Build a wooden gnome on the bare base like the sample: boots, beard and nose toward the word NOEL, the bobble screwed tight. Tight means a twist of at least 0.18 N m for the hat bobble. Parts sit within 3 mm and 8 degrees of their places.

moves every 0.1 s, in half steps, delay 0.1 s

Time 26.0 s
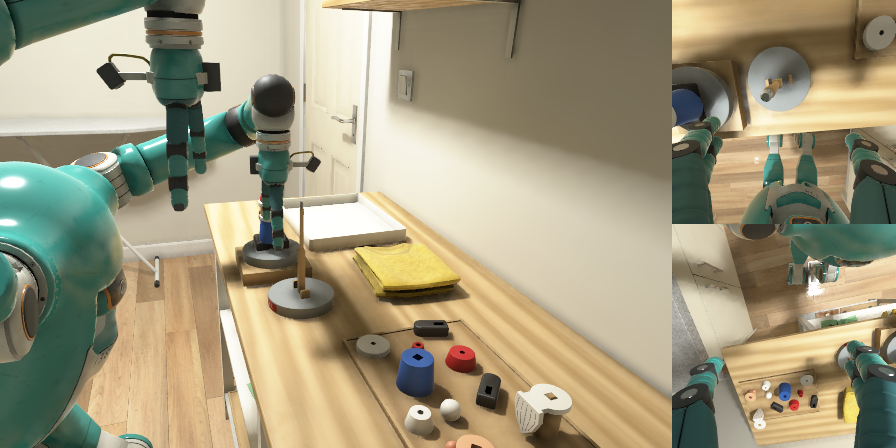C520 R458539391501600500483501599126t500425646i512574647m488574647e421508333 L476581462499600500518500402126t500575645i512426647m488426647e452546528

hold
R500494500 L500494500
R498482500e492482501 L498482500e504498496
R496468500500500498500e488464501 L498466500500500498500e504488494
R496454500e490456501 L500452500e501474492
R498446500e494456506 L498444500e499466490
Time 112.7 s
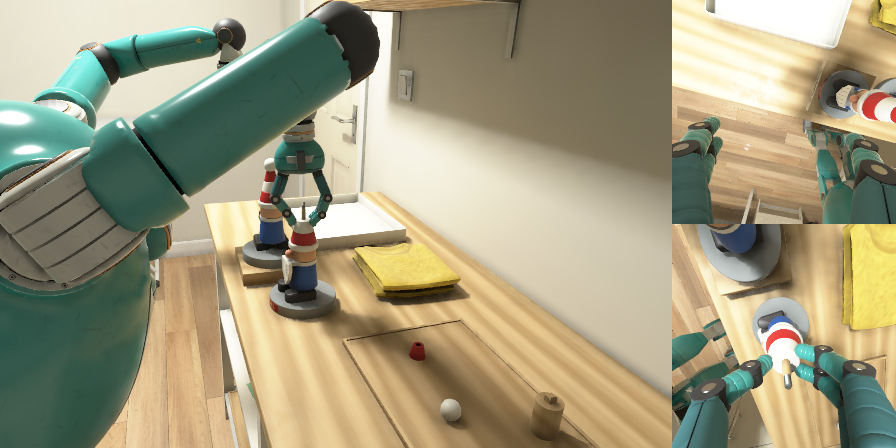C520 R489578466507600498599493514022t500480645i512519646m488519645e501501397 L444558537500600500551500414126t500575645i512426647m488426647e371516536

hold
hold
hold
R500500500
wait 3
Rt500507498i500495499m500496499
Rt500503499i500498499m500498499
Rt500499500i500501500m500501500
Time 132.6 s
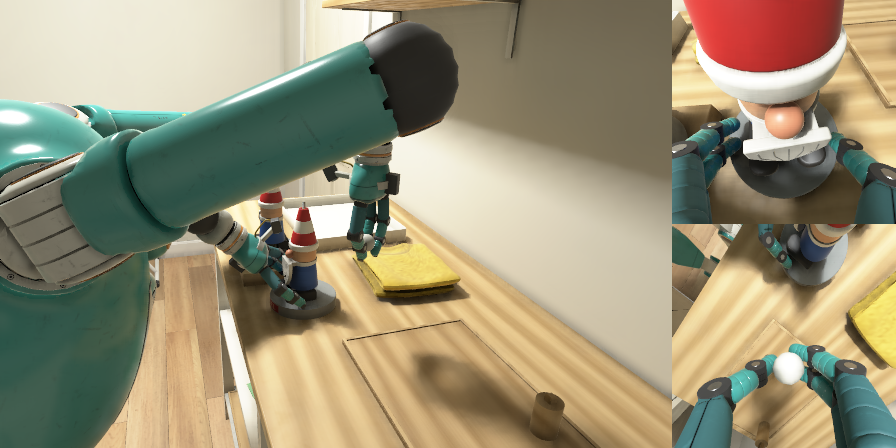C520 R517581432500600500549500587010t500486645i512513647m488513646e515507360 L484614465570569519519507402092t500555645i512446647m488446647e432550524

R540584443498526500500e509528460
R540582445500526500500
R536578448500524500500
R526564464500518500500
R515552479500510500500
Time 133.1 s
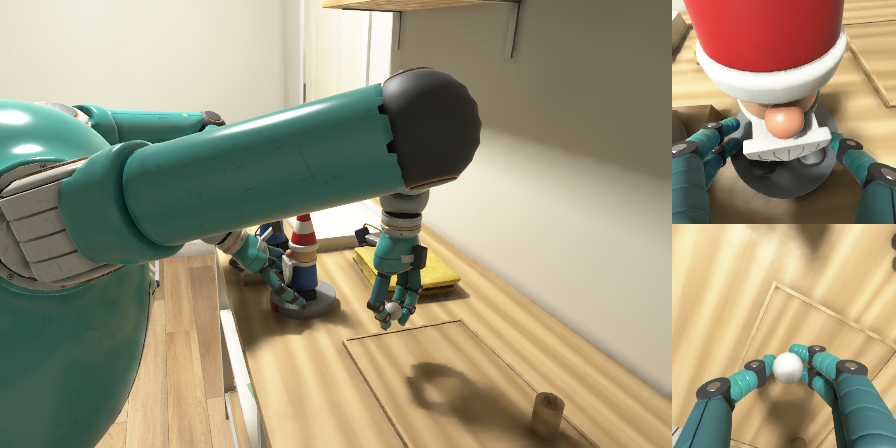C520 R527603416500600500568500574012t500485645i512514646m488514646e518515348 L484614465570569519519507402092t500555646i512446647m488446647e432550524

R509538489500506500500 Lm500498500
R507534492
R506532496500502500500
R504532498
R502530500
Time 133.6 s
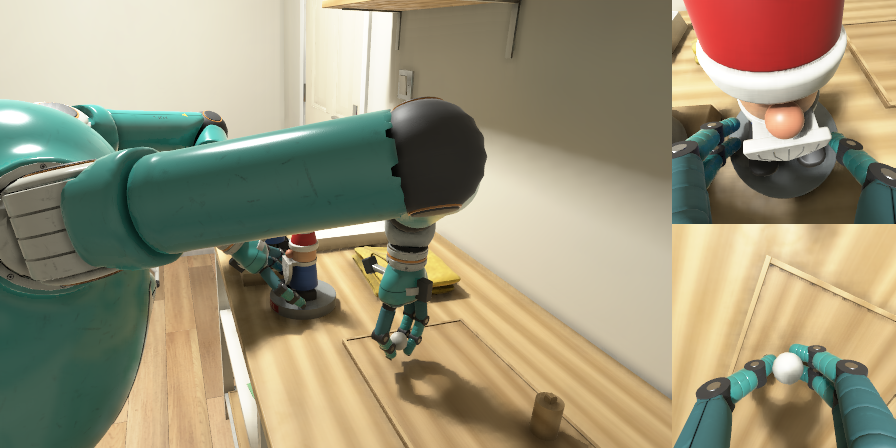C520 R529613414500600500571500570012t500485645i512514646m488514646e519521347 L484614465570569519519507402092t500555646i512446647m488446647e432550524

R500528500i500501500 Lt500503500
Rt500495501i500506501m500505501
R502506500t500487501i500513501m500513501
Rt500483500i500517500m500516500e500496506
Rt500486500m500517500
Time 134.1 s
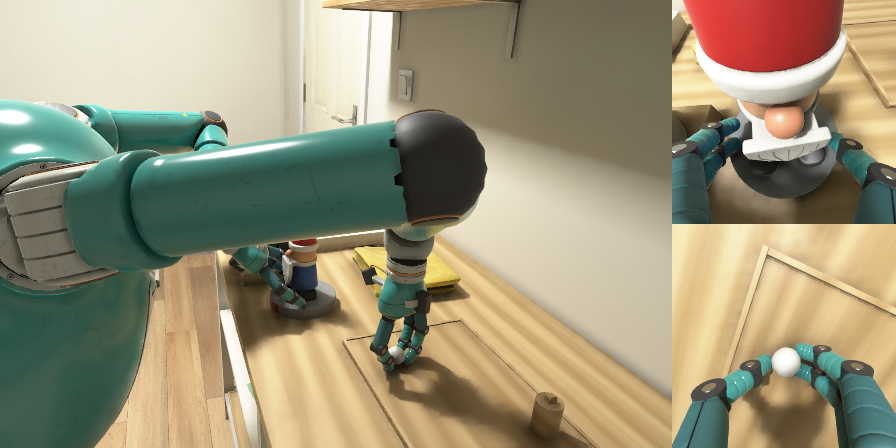C520 R529617414500600500571500570026t500478646i512521647m488519647e520523348 L484614465570569519519507402092t500555646i512446647m488446647e432550524

Rt500489500i500511500m500514500
Rt500496500i500507500m500511500
Ri500505500m500508500
R502502502t500501500m500506500
Rt500503499i500498500m500498500
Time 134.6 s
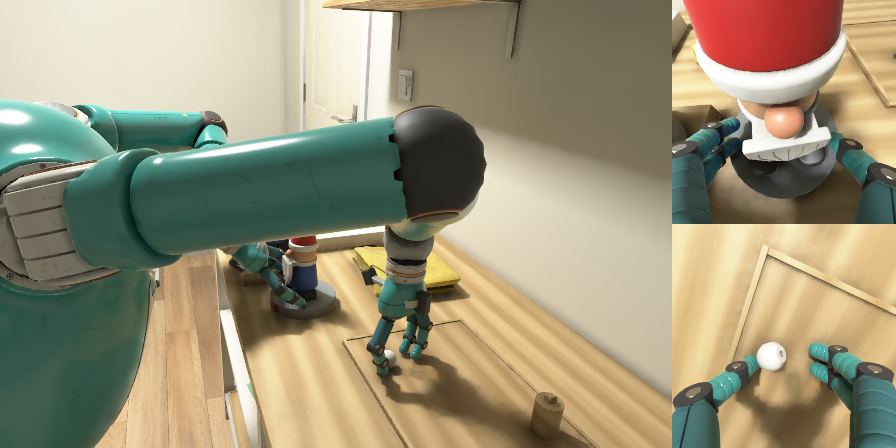C520 R529617414500600500571500570052t500465646i512534646m488535646e520522348 L484614465570569519519507402092t500555646i512446647m488446647e432550524

Rt500507499i500494500m500493500
Rt500509498i500491499m500490499
R500502500t500508499m500491499
Rt500495501i500502501m500501501
Ri500505501
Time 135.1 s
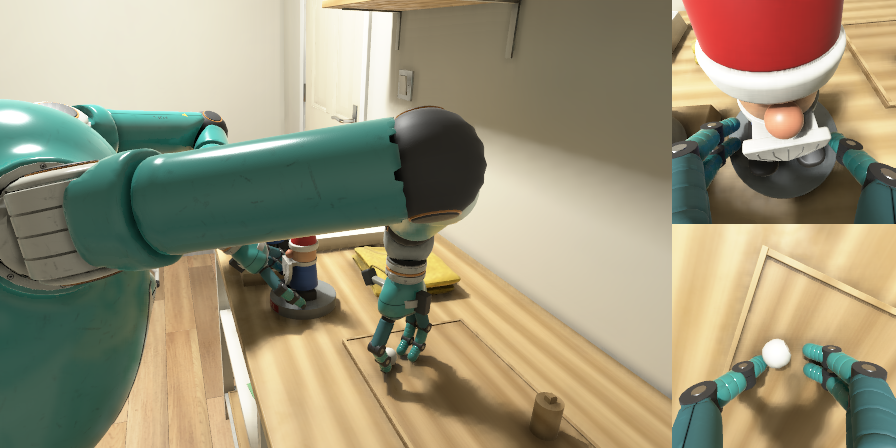C520 R529617414500600500571500571035t500475644i512527646m488527645e520523349 L484614465570569519519507402092t500555646i512446647m488446647e432550524

Rm500505501
Ri500504500m500505500
Rt500501500i500501500m500502501
R498498502502510502500t500503500i500497500m500498500
R492490501508522507500t500507499i500494500m500494500
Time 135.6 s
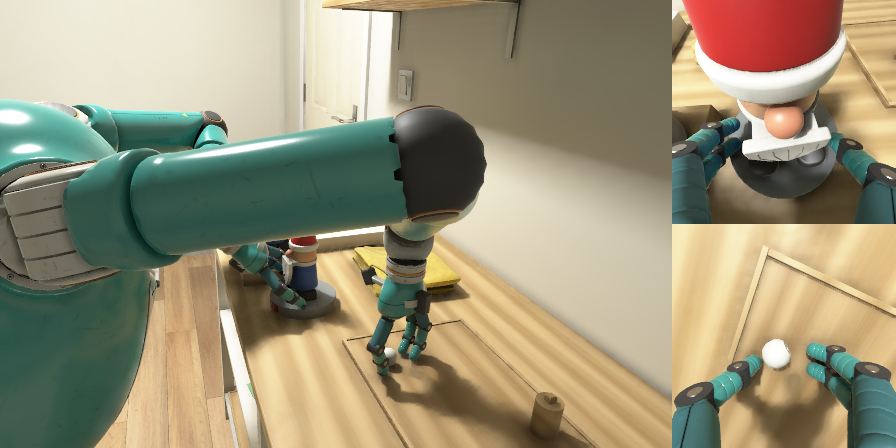C520 R529617414500600500572500570047t500468645i512532646m488531646e520522349 L484614465570569519519507402092t500555646i512446647m488446647e432550524

R490488501515534509500t500508498i500493499m500493499
R490490499521546509500t500507498i500494499m500493499
R492496497528552508500t500498501i500501500m500501500
R494500496530554504500m500503501
R496502496530554500500i500503501
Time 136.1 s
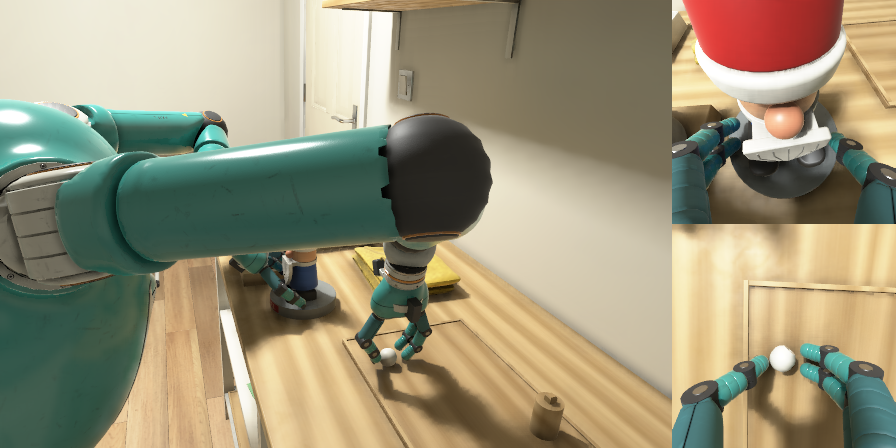C520 R526615414497598520593495537035t500474645i512526646m488525646e518523338 L484614465570569519519507402092t500555646i512446647m488446647e432550524

R496504496530554496500 Lm500499500
R496506496530556494500
R494504498531556492500i500499500e483538449
R494506498529556488500i500499500e487560449
R498508496525556486500
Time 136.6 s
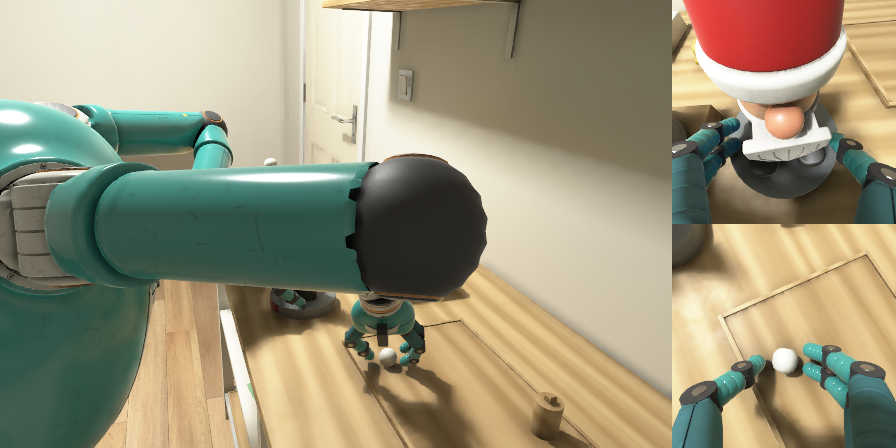C520 R524615414520588544598486483039t500471646i512527647m488528647e513527323 L484614465570569519519507402093t500555646i512446647m488446646e432550524

R500504500523552486500 Lm500499500
R498502502519542485500
R500502502513528491500
hold
Lt500502500
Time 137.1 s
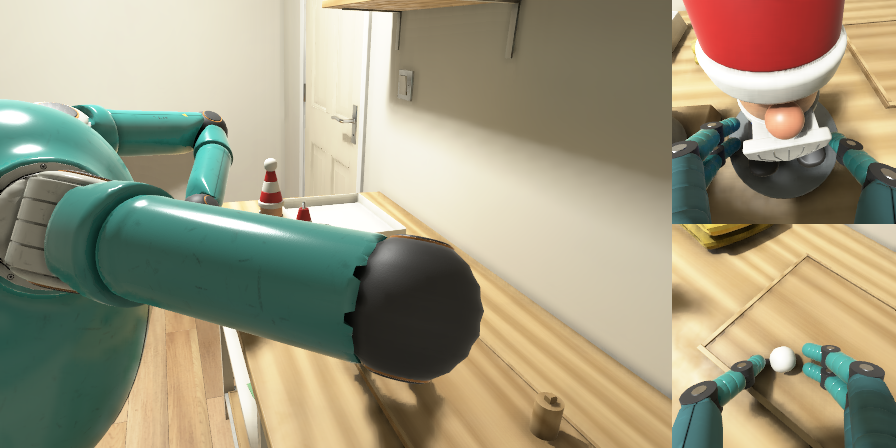C520 R524615414546576546583483447039t500471646i512527647m488528647e513539320 L484614465570569519519507402093t500556646i512446647m488446646e432550524

Lt500502499
Rt500502500i500498500m500498500
R500504502
R500508506500500498500t500501500i500499500m500499500
R500508506t500508500i500492500m500491500 Lt500502501
Rt500511500i500488500m500488500 Lt500501501
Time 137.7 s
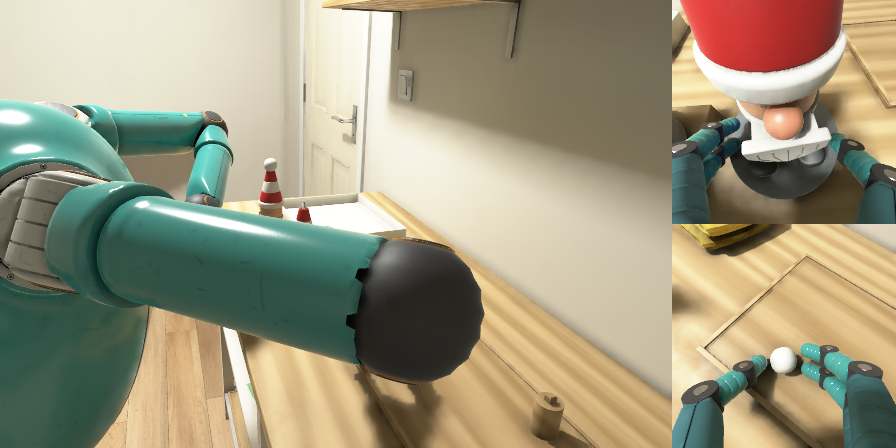C520 R524616414546576546583482446035t500474645i512525647m488526647e514540321 L484614465570569519519508402093t500556645i512446647m488446646e432550524

Rt500506501i500495500m500495500 Lm500500501
Rt500503499i500497499m500497499
Rt500506497i500495498m500495498
Rt500507497i500493498m500493498
R502502502487500507500i500494498
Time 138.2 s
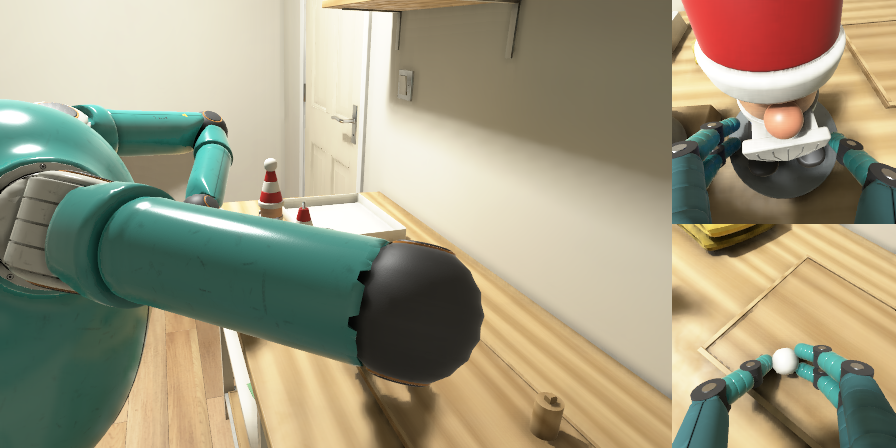C520 R524616415547575547583482446021t500481645i512519647m488519647e514541321 L484614465570569519519507402093t500555645i512446647m488446647e432550524

R502498504473500514500t500508498i500493498m500493498
R504496506459500519500t500507498i500494498m500494498
R503496508448500525500t500505499i500496499m500496499
R503496510444500526500
R503498510444500526500t500505498
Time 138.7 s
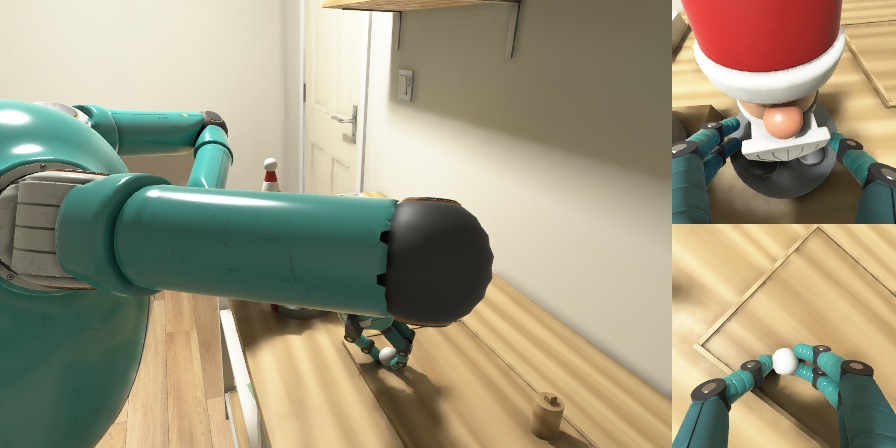C520 R525616415536591522585478452020t500481645i512518646m488518646e519535334 L484614465570569519519507402093t500555645i512446647m488446647e432550524

R503500510444500528500t500506498i500495499
R501500510446500528500 Lm500501500
R501500510444500526500
R503502510444500524500t500507498i500495498m500495499
R505506510444500526500t500508497i500494498m500494498 Lt500501500
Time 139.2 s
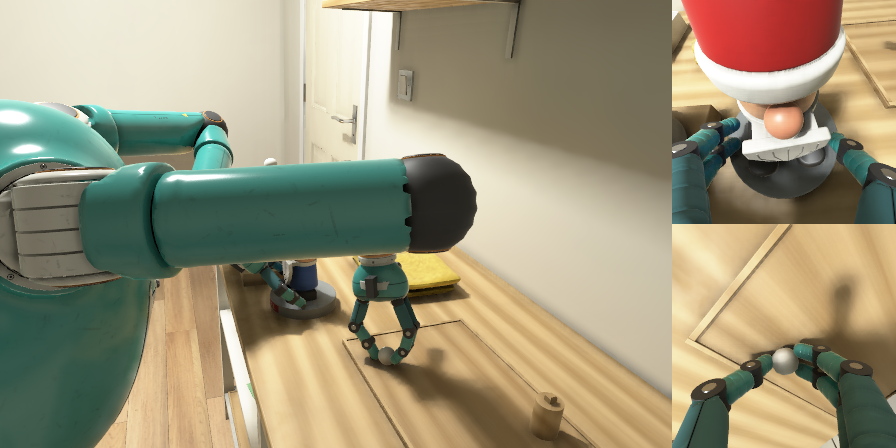C520 R525616416512595472591478464021t500481645i512518647m488519646e522535362 L484614465570569519519507402093t500555645i512446647m488446647e432550524

R505508508446500526500e476534615
R503510508450500523500e469526610
R504510506459498517500e463520600 Lt500500501
R504508504473498512500t500507498m500495499e472516564
R504508500490500505500
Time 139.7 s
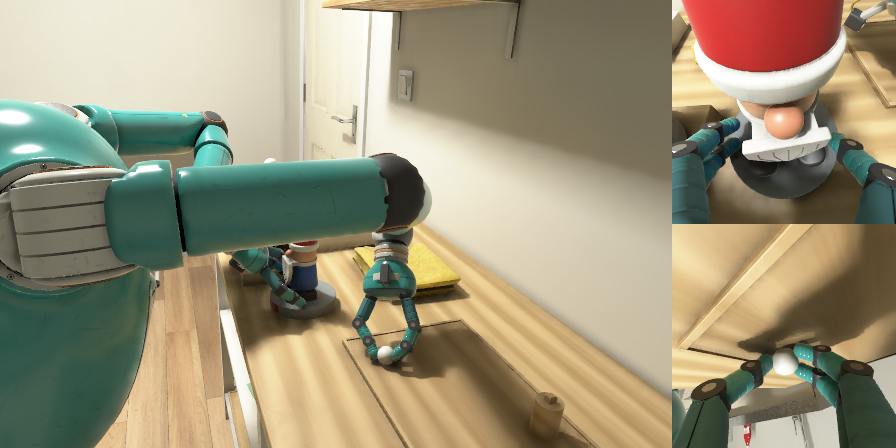C520 R525616417493571430595483473020t500481645i512518646m488518646e516542392 L484614465570569519519507402093t500556645i512446647m488446646e432550524

R502508498t500508497i500493498m500494498
hold
hold
R502506498
R502502498t500507498i500494499m500495499e500492500
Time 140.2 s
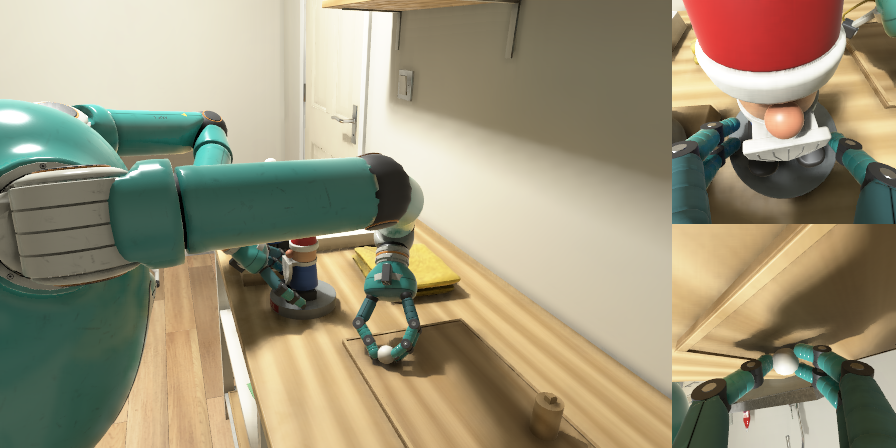C520 R525616417491567426595484474020t500481645i512518646m488518646e514543395 L484614465570569518519507402093t500555646i512446647m488446646e431550524

Rt500503499i500497499m500498499e500490500 Lt500500499
Rt500499500i500501500m500501500
Rt500498500i500502500m500502500 Lm500502501
Rt500497500i500504500m500503500
Rt500497500i500505500m500504500
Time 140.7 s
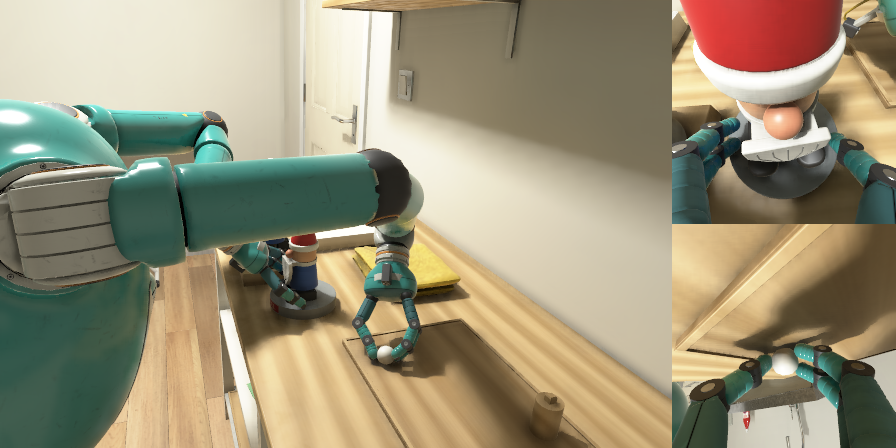C520 R525616417491568427595484474023t500479645i512519646m488520647e514541396 L484614465570569519519507402093t500555645i512446647m488445646e432550524

Rt500493500i500509500m500507500 Lt500499501
Ri500509500m500506500
Rt500495500i500505500
Ri500501500
hold
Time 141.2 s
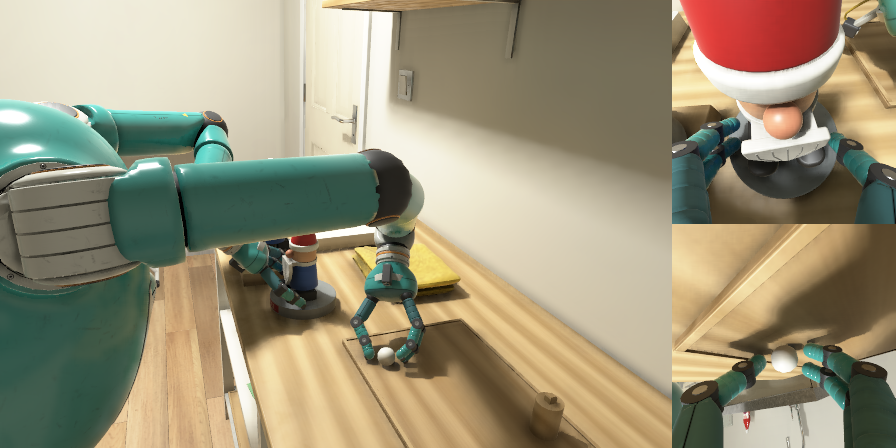C520 R525616417491568427595484474040t500472645i512529646m488527647e514541395 L484614465570569519519507402093t500555645i512446647m488445647e432550524

hold
R500496500514494497500e509466479
R500492498530486494500 Lm500503500
R500490494540478495500 Lt500499501
R499492492548470497500
R498492494550466503500
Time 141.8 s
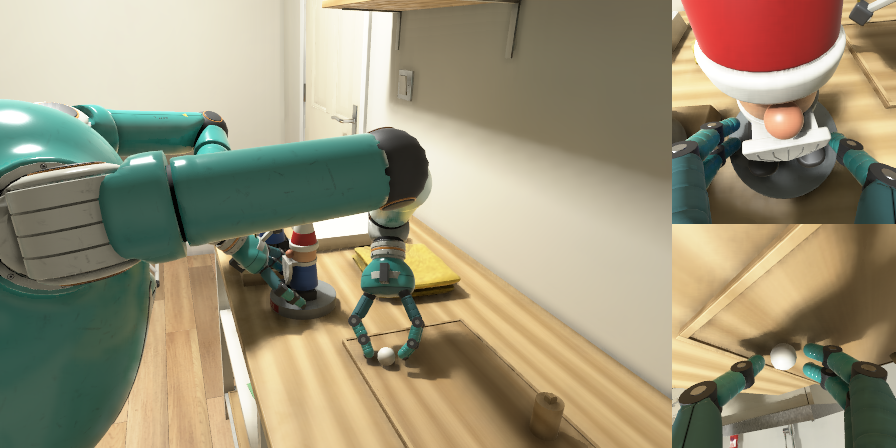C520 R525615417500581441597486481040t500471645i512528646m488528647e518532386 L484614465570569519519507402093t500556645i512446647m488446646e432550524

R499494492550464507500
R501496492549462511500
R503498492547462515500 Lm500503501
R504498494539466515500
R504498496531472514500 Lt500499500
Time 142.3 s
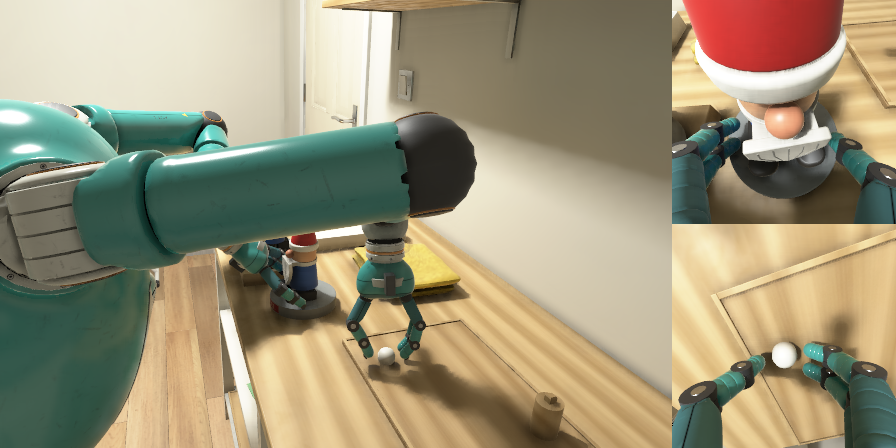C520 R525614416506599485599496512040t500471645i512528646m488528647e521525356 L484614465570569518519507402093t500555646i512446647m488445646e431550524

R502500498517484509500
Lm500504501
hold
hold
hold
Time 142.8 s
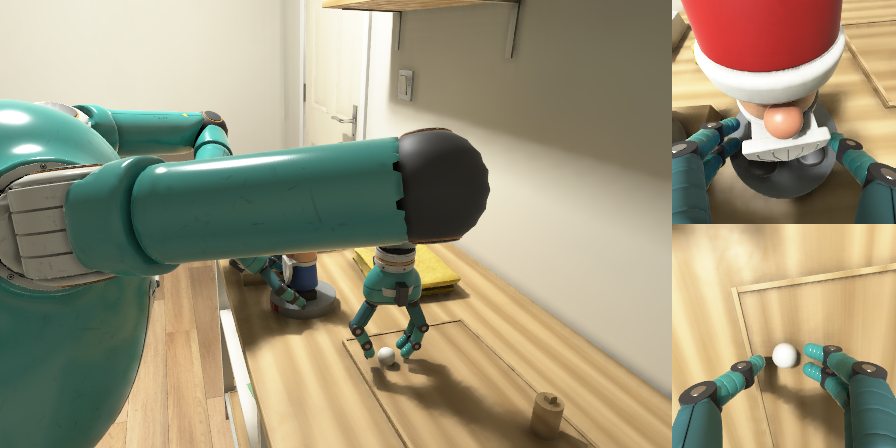C520 R525614415500600500597500525040t500471645i512528646m488528647e520526346 L484614465570569519519507402093t500555645i512446647m488446647e432550524

hold
hold
R500502500
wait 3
R500510502t500501500m500499500 Lm500504500
R500518502500498502500t500504499i500497500m500497499e501502508
R500516502t500503500m500497500
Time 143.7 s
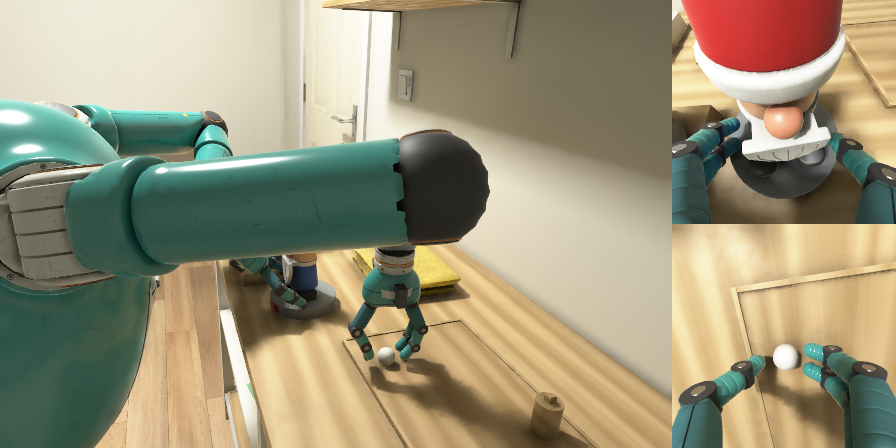C520 R525615415500600500597500525039t500472645i512528646m488527647e520527346 L484614465570569519519507402093t500555645i512446647m488446647e432550524

Rt500510500i500490500m500489500
Rt500511500i500489500m500489500 Lt500498500
Rt500501500i500499500m500499500
R502500500t500504499i500497499m500497499 Lm500505501
Rt500508497i500494498m500494498
